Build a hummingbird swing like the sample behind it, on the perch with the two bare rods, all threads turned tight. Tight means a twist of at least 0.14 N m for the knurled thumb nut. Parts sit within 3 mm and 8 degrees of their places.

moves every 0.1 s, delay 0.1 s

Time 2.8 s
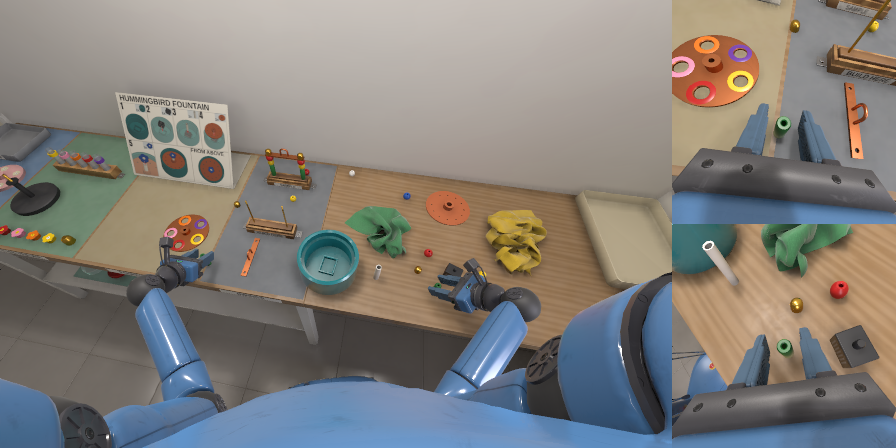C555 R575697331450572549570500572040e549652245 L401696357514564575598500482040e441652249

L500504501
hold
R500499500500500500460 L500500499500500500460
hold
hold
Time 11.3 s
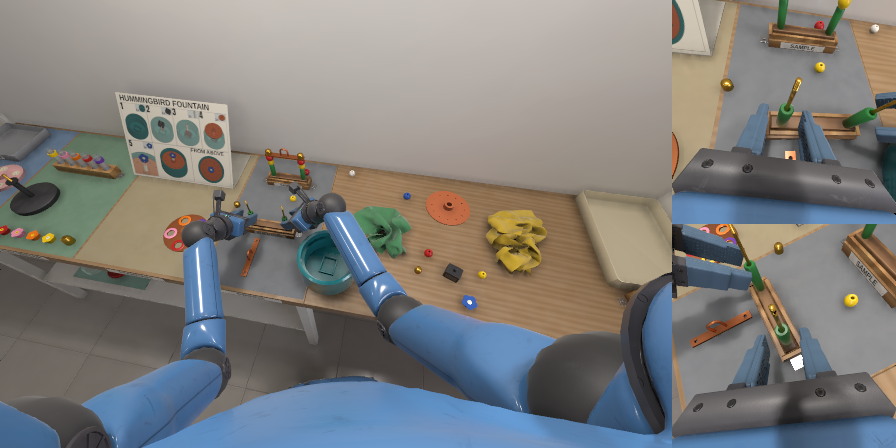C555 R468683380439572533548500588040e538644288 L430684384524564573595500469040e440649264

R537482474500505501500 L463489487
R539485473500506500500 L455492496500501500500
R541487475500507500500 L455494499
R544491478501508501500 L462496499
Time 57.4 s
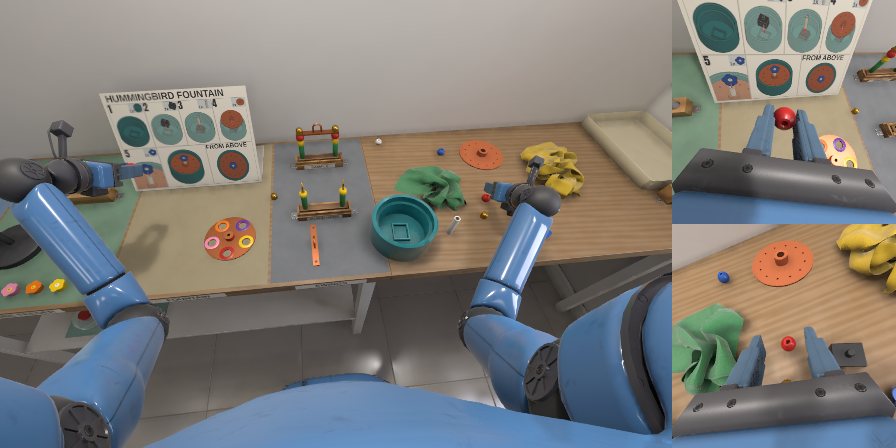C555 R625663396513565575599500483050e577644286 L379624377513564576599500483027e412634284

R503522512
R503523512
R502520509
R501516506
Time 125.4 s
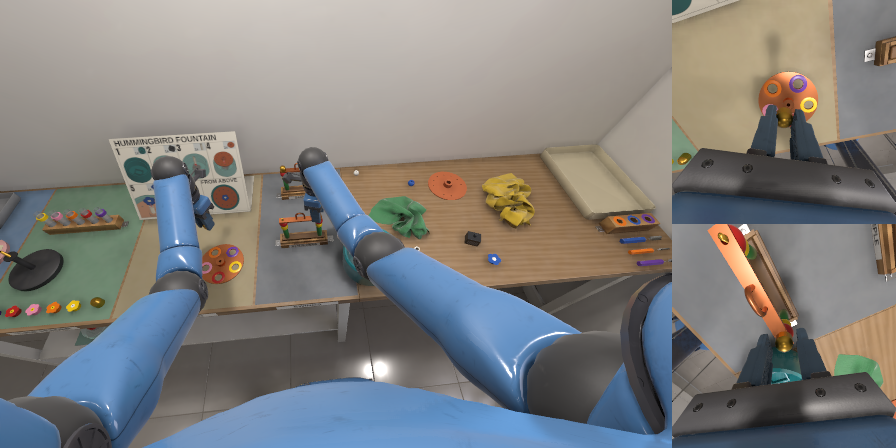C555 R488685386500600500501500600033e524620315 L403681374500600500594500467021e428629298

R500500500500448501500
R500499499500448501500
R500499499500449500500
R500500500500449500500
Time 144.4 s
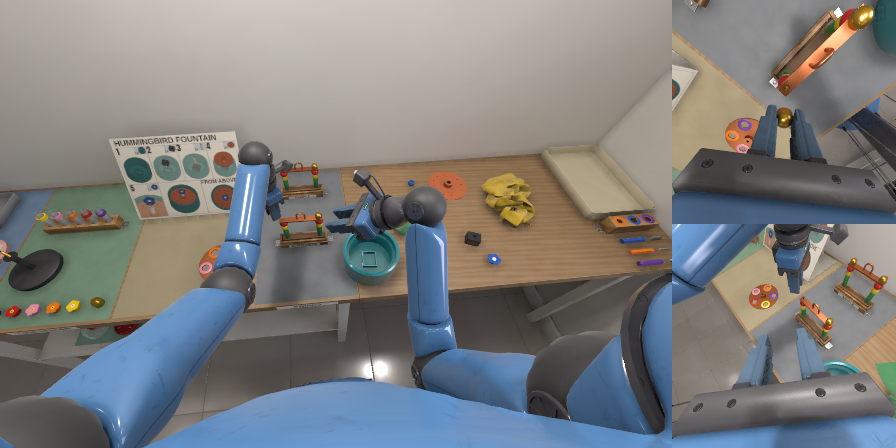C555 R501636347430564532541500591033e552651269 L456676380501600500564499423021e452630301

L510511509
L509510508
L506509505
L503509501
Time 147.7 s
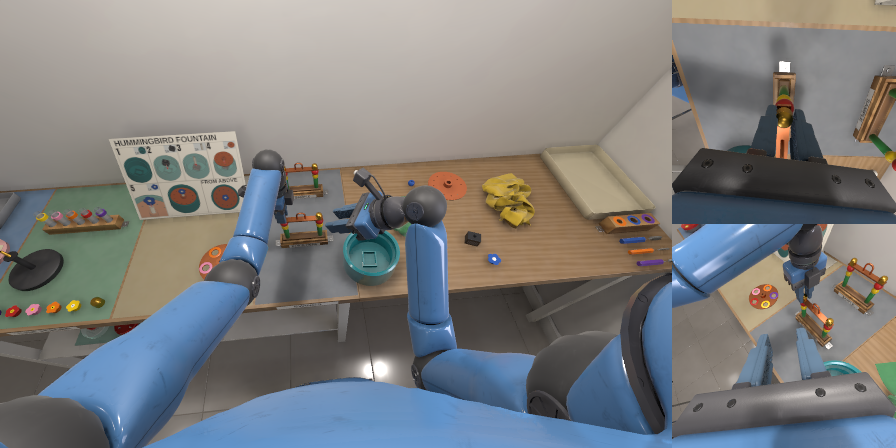C555 R501636347430564532541500591033e553651269 L460685383500600500526500597021e454627304

L501501500500553500500
L501501499500553500500
L501501499500553500500
L501501500500550500512
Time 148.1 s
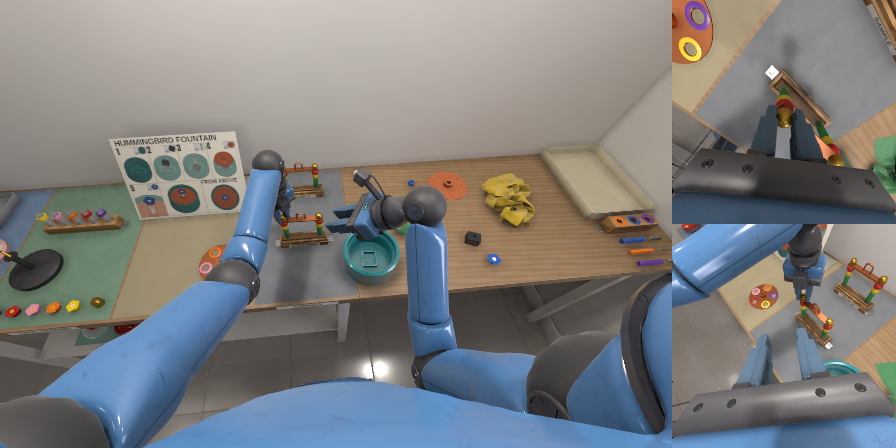C555 R501636347430564532541500591033e553651269 L460685383500600500588500548021e454628303

L501501500500531500500
hold
hold
L501501500500500500500
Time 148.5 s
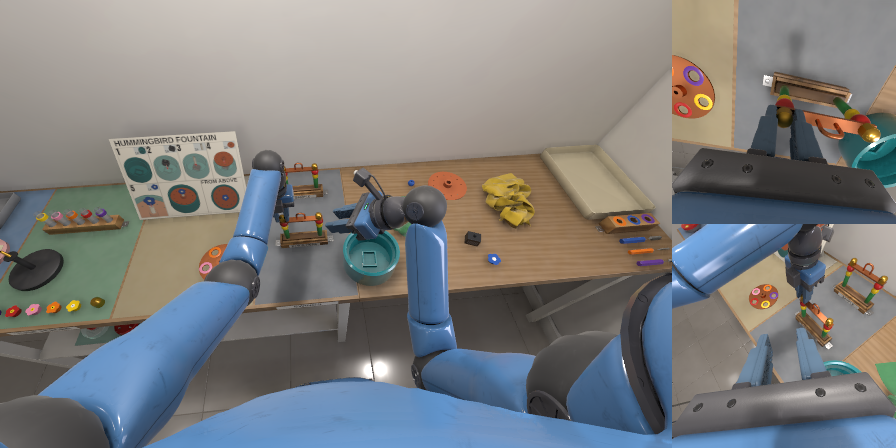C555 R501636347430564532541500591033e553651269 L460685383500600500599500512023e454628304

L500500500
L500499500500496500500
L500499500500478500500
L500499500500459500500
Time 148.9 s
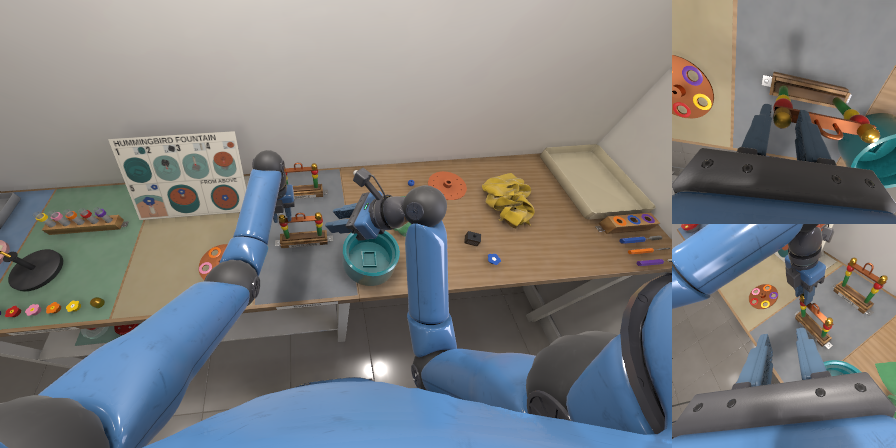C555 R501636347430564531541500591033e552651269 L460685383500600500598500519033e453627303

L500500500500450500500
L500500500500449500500
L500500500500449500500
L500500500501449500500
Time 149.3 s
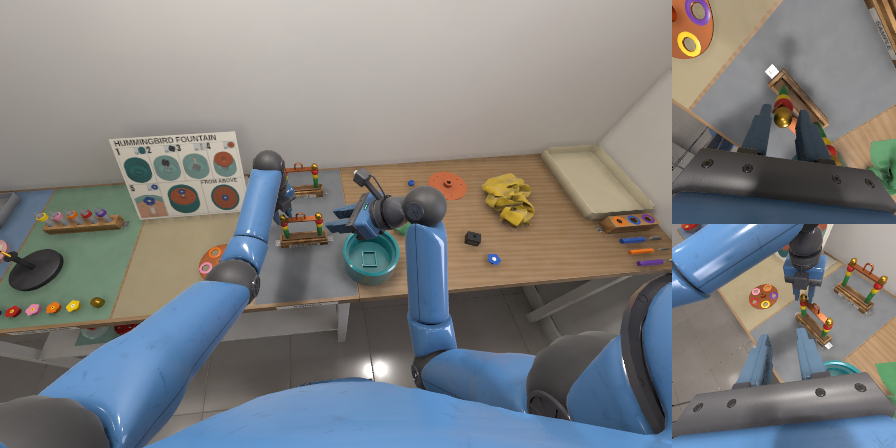C555 R501636347430564532541500591033e552651269 L460685383500600500559500580033e453627304

L500499500501449500500
L500499500500449500500
L500500500500449500500
L500500500500449500500
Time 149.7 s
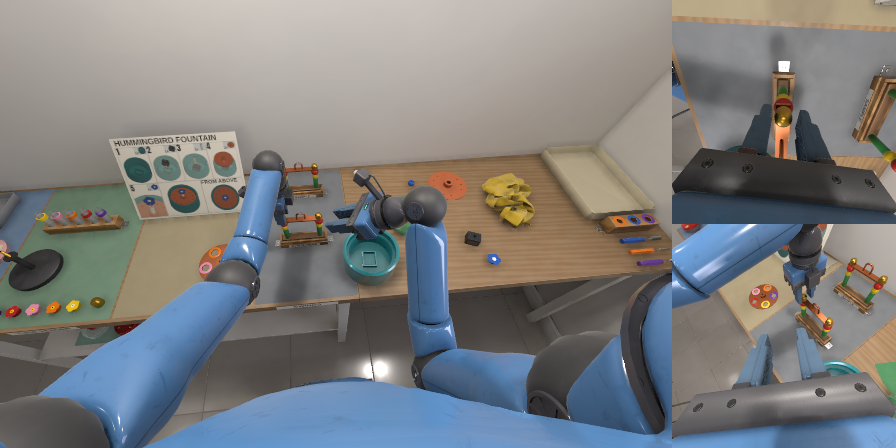C555 R501636347430564532541500591033e552651269 L460685384500600500485500599033e454627304

L500500499500449500500
L500500499500448499500
L500500500500448499500
L500499500500449500500
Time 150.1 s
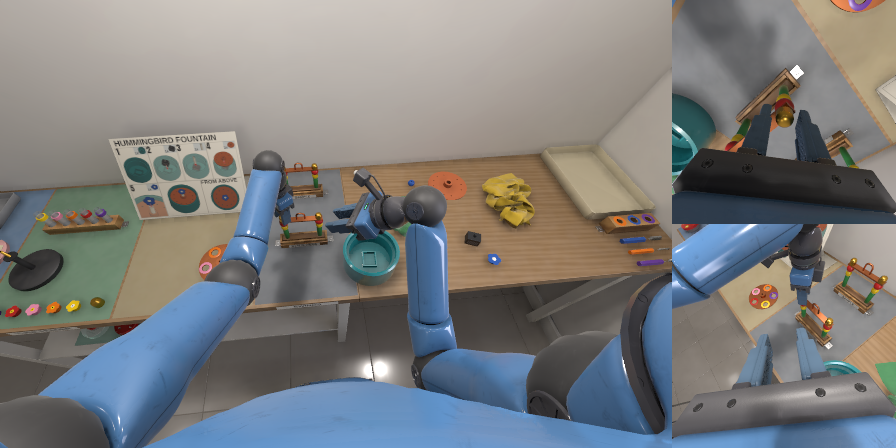C555 R501636347430564531541500591033e552651269 L460685383500600500420500559033e453627303

L500499500500449500500
L500500500500449500500
L500500500500449500500
L500499500500449500500
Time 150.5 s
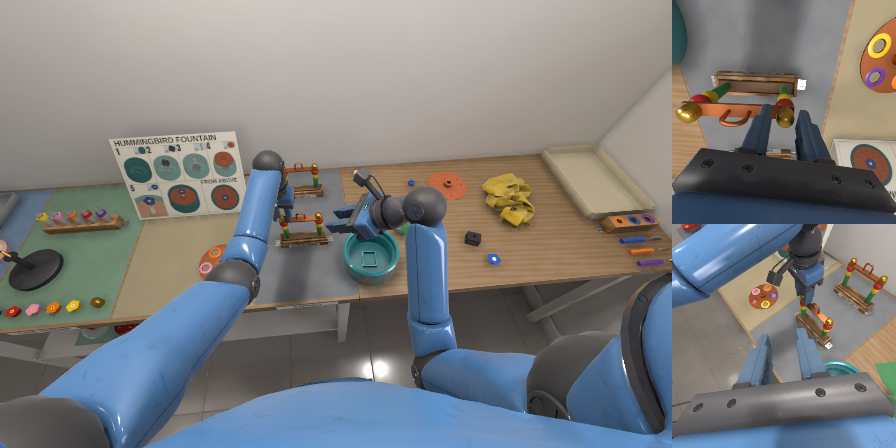C555 R501636347430564532541500591033e552651269 L460685383500600500401500486033e453627304

L500499499500449500500
L500500499500448500500
L500500500500448500500
L500500500500449500500
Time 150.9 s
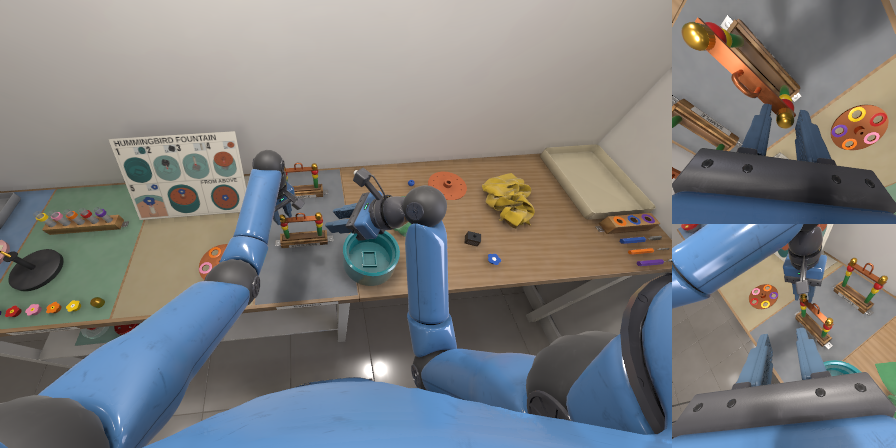C555 R501636347430564532541500591033e552651269 L460685383500600500441500420033e454627304

L500500500500449500500
L500500500501449500500
L500499500501449500500
L500500499500449500500
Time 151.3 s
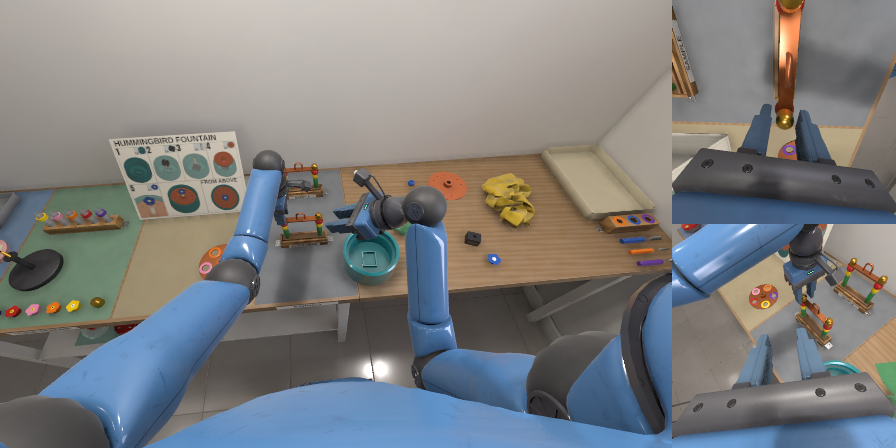C555 R501636347430564531541500591033e552651269 L460685383500600500514500401033e454627303

L500500499500449500500
L500499500500449500500
L500499500500448500500
L500500500500452500500
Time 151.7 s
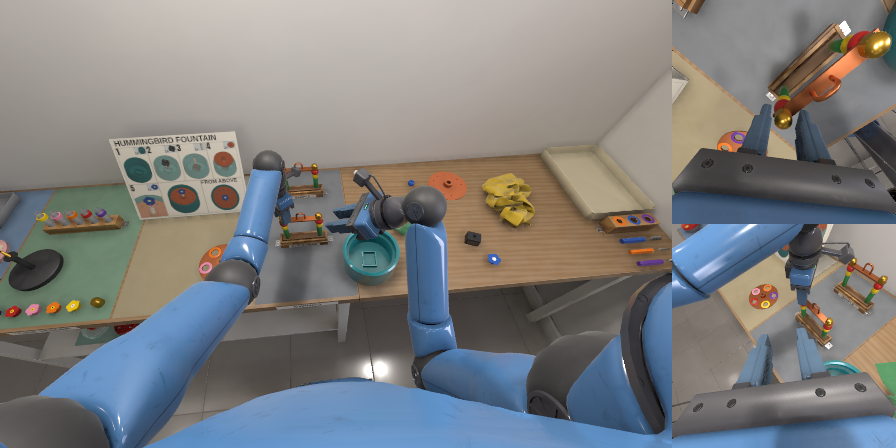C555 R501636347430564532541500591033e552651269 L460685383500600500580500440033e454627304

L500500500500471500500
L500499500501490500500
hold
L500500499500500500467
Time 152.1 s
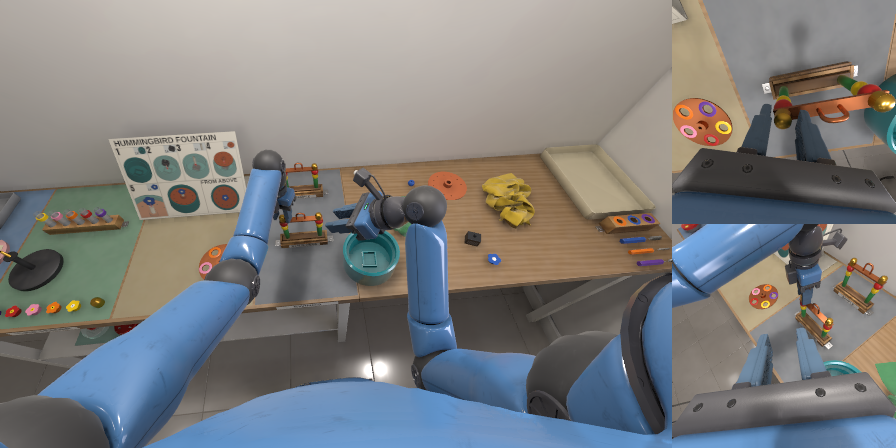C555 R501636347430564531541500591033e552651269 L460685383500600500596500472033e453628303

hold
hold
hold
hold
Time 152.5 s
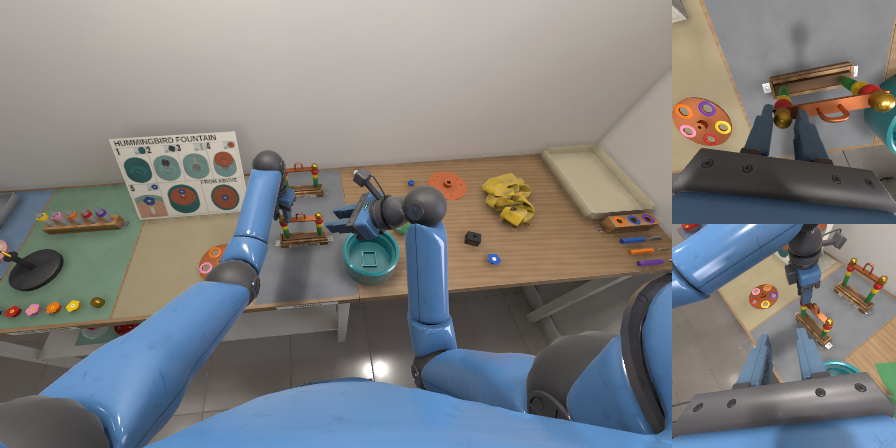C555 R501636347430564532541500591033e552651269 L460685383500600500596500472021e453628303

hold
hold
hold
L501499500500522500500
L501499500500544500500
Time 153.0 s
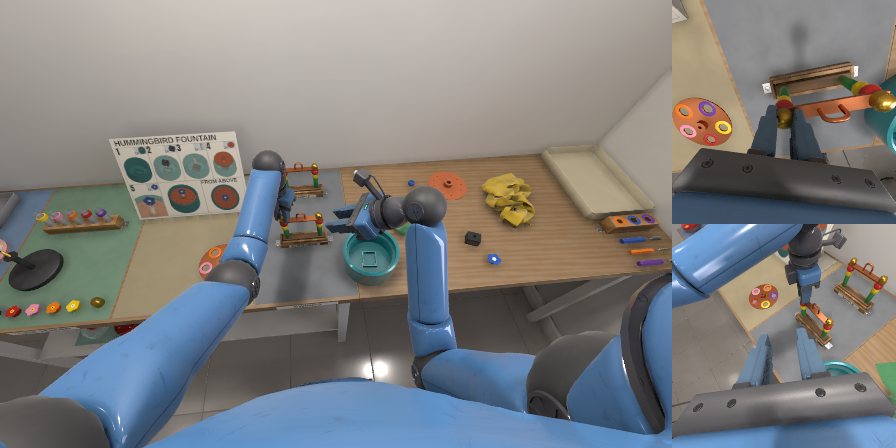C555 R501636347430564532541500591033e552651269 L460685383500600500591500460021e454627303

L501499500500551500500
L500499500500551500500
L500499500500551500500
L500500500500551500500
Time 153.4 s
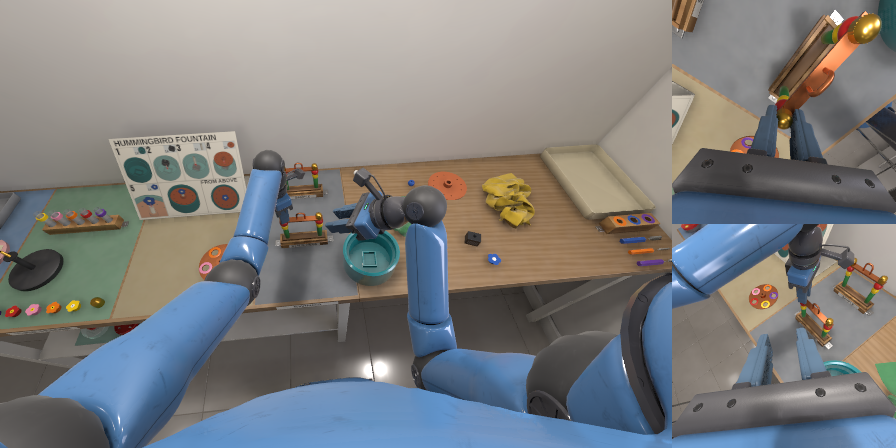C555 R501636347430564531541500591033e552651269 L460685383500600500537500407021e454627303

L500500500500551500500
L500499500500551500500
L500499500500551500500
L500499500500551500500
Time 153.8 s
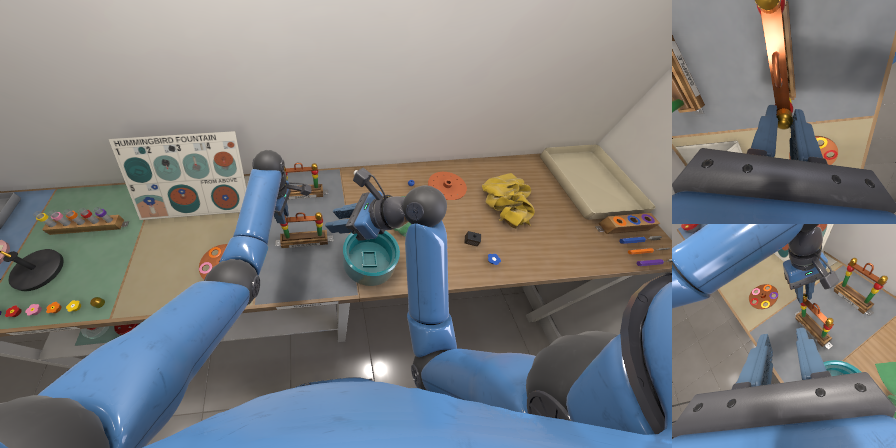C555 R501636347430564532541500591033e552651269 L460685383500600500461500408021e454627304

L500499500500552500500
L500499500501552500500
L500499500501551500500
L501499500500551500500
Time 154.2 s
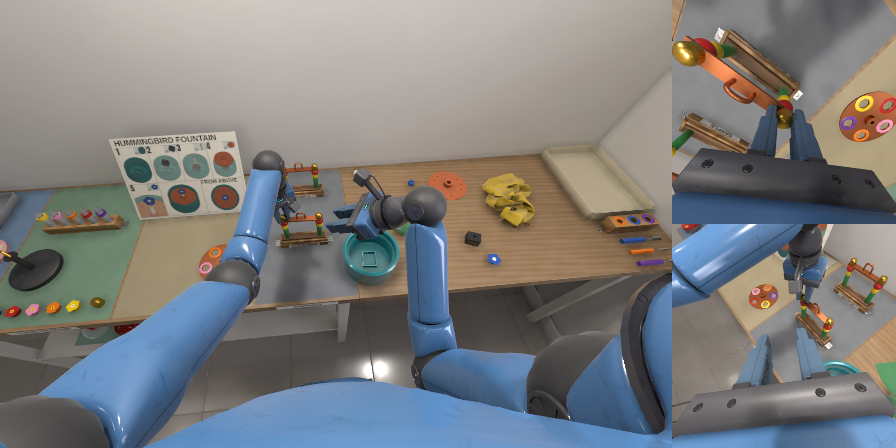C555 R501636347430564531541500591033e552651269 L460685383500600500407500463021e454627303

L501500500500551500500
L501500500500551499500
L501500500500552499500
L501500500500552500500
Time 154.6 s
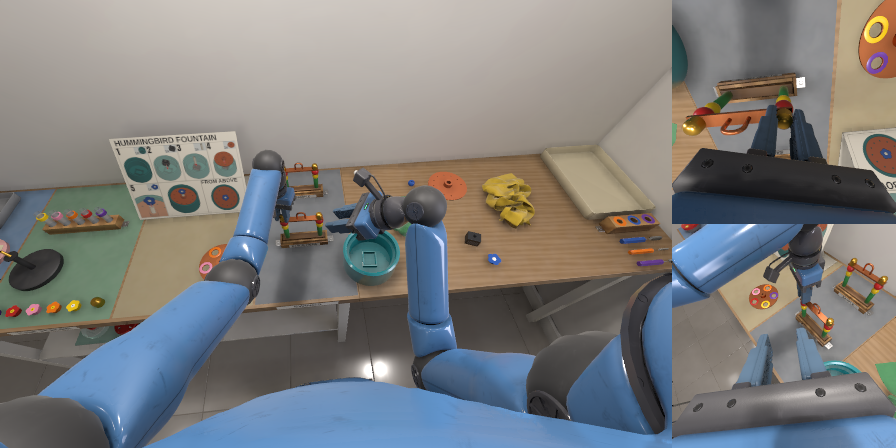C555 R501636347430564532541500591033e553651269 L460685383500600500408500539021e454627304

L501500500500551500500
L501500500500551500500
L501500500500551500500
L501500500500552500500
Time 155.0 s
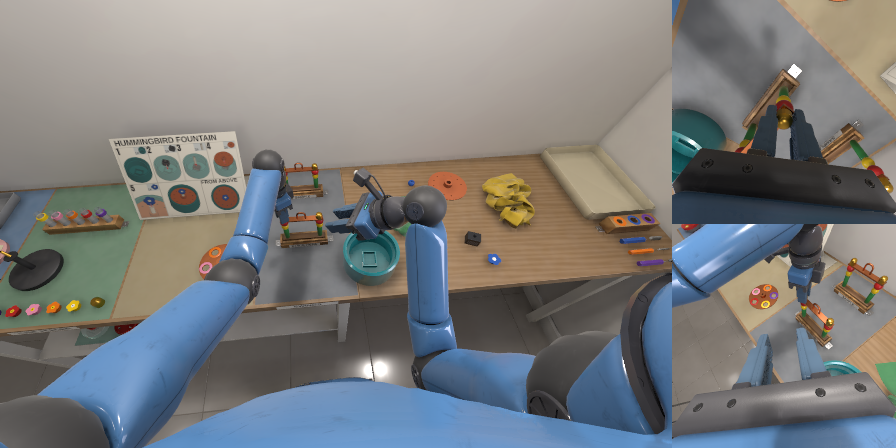C555 R501636347430564532541500591033e552651269 L460685383499600500462500593021e454627304

L501500500500552499500
L501500500500551499500
L501500500501551500500
L502500500501552500500
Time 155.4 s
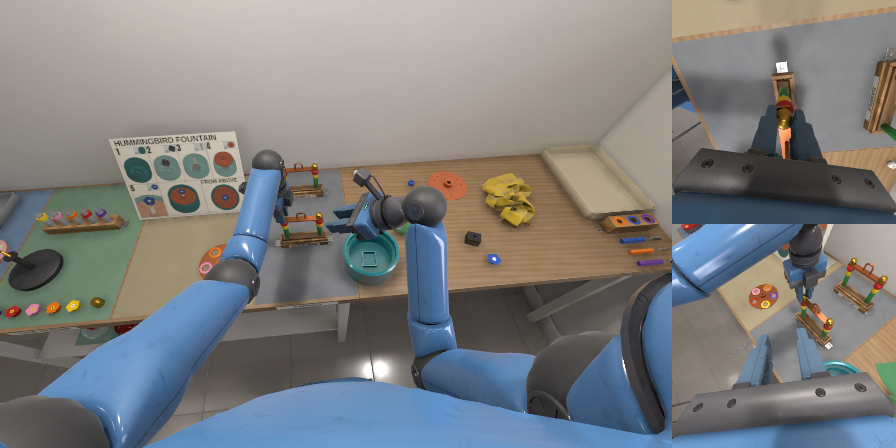C555 R501636347430564531541500591033e553651269 L460685383499600500539500592021e454627304

L502500500500551499500
L501500500500551499500
L501500500500551499500
L501500500500548499513
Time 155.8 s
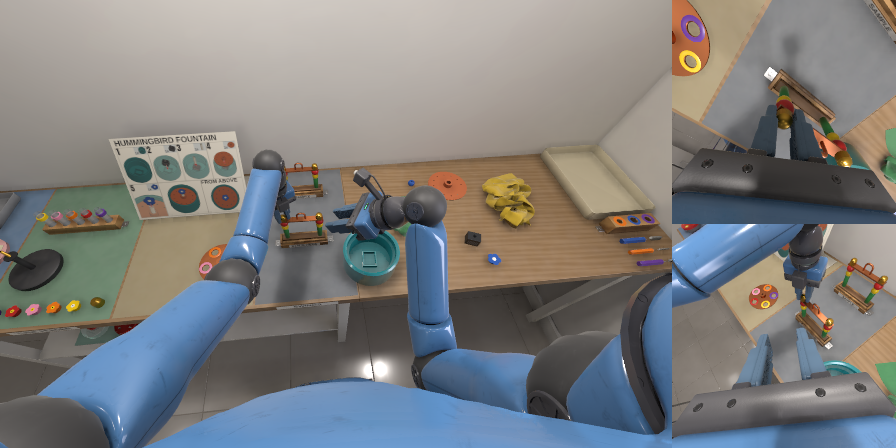C555 R501636347430564532541500591033e552651269 L460685383500600500593501538021e454627304

L501500500501530499500
L501500499501511499500
hold
L500500500500496500500
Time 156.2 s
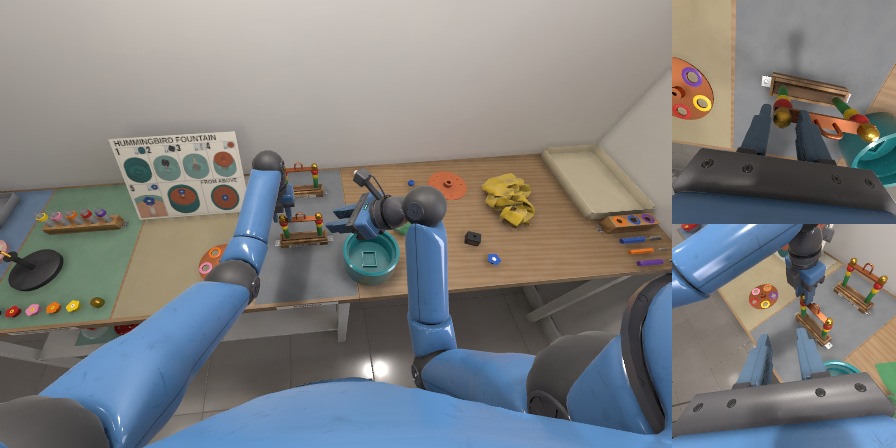C555 R501636347430564532541500591033e552651269 L460685383500600500599500511034e453628303

L500500500500477500500
L500499500500458500500
L500500500500451500500
L500500500500449500500
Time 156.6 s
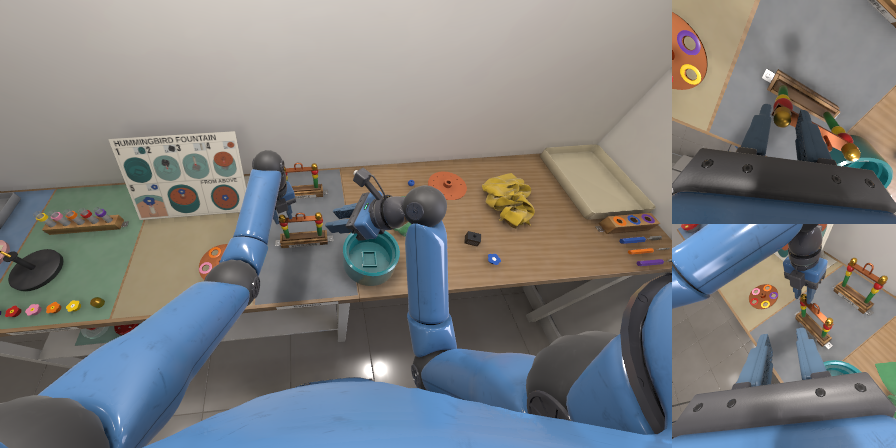C555 R501636347430564531541500591033e552651269 L460685383500600500580500560034e454627303

L500499499500449500500
L500499499500449500500
L500500500500449500500
L500500500500449500500
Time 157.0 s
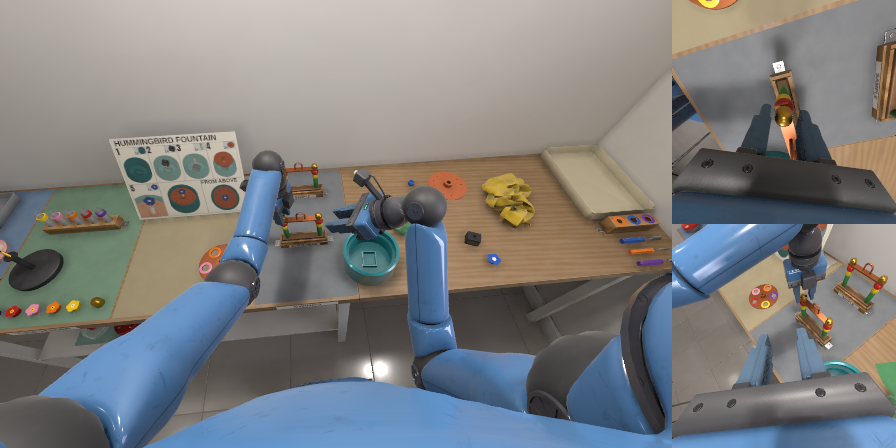C555 R501636347430564532541500591033e552651269 L460685383500600500515500599034e453628303

L500500500500449500500
L500500500500448500500
L500499500500448500500
L500499500500449500500
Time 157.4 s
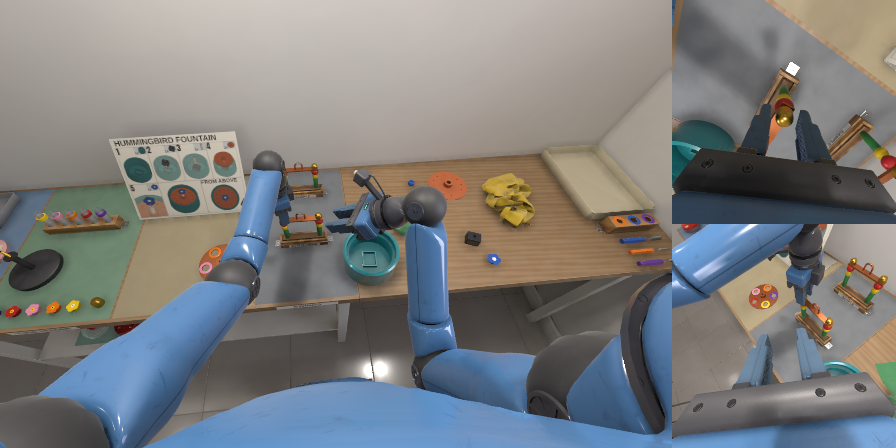C555 R501636347430564532541500591033e552651269 L460685383500600500440500580034e454627304

L500500500500449499500
L500500499500449499500
L500500499500449500500
L500499500500449500500
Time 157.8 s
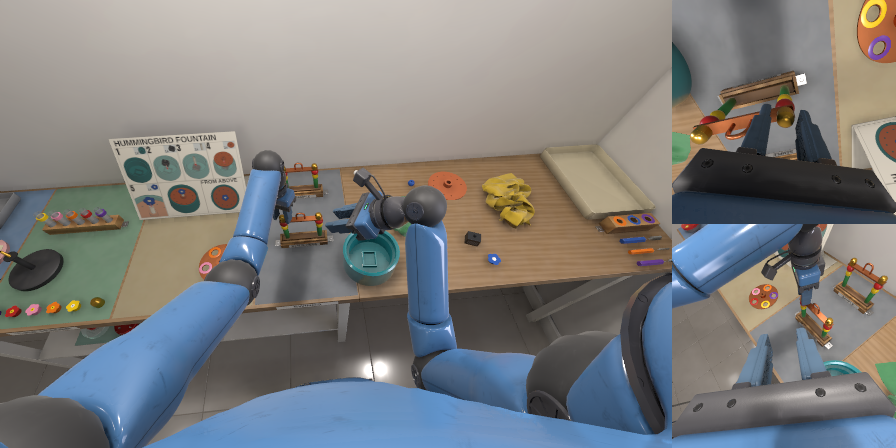C555 R501636347430564532541500591033e552651269 L460685383500600500401500515034e453628303

L500499500500449500500
L500500500500449500500
L500500500500449500500
L500500500500448500500
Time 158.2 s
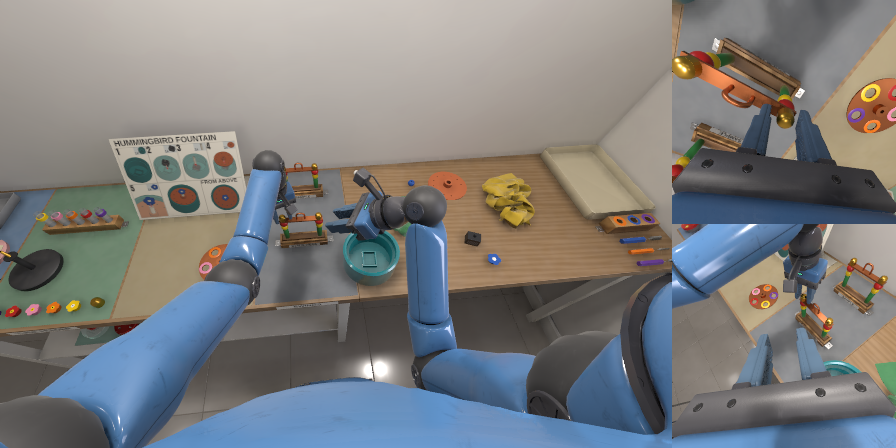C555 R501636347430564532541500591033e552651269 L460685383500600500419500441034e453627304

L500500499500448500500
L500499499500449500500
L500499500500449500500
L500500500500449500500
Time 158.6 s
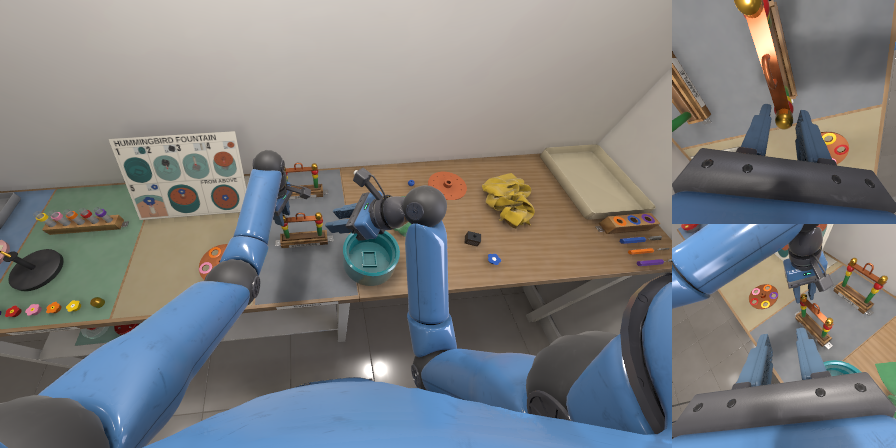C555 R501636347430564532541500591033e552651269 L460685383500600500485500401034e454627304

L500500500500449500500
L500500500500449500500
L500499500501449500500
L500499500501449500500
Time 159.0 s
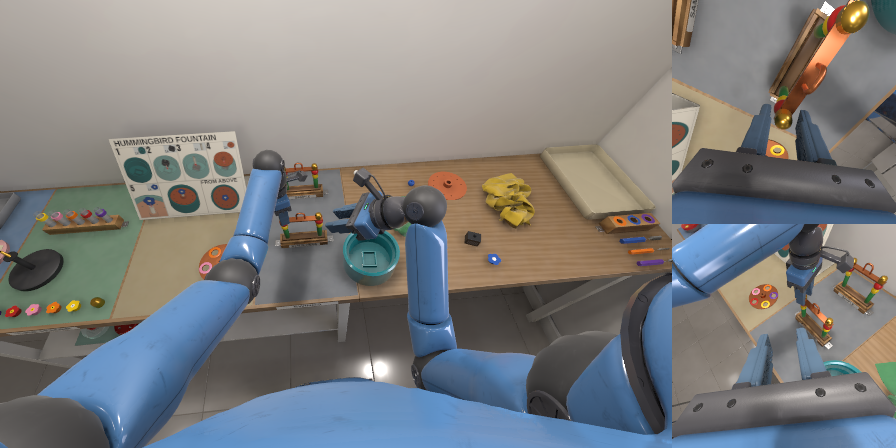C555 R501636347430564531541500591033e552651269 L460685383500600500559500419034e453627304

L500500499500448500500
L500500499500452500500
L500500500500471500500
L500500500500490500500
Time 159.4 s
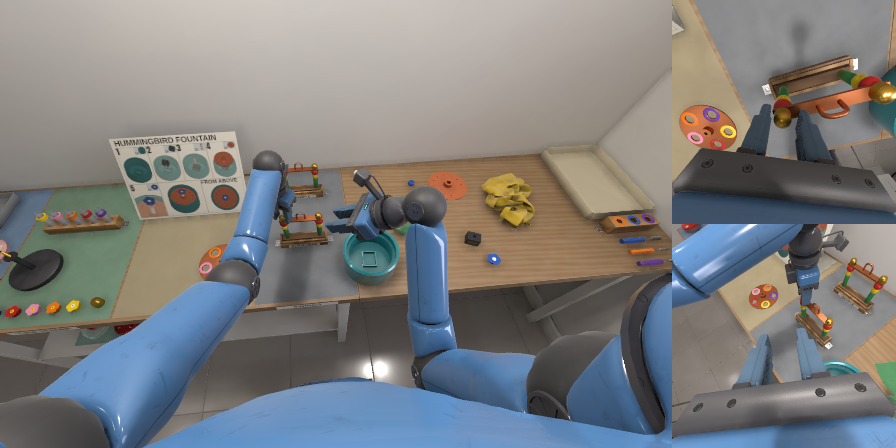C555 R501636347430564532541500591033e552651269 L460685383500600500596500471034e453627304

hold
L500499500500500500467
hold
hold
hold
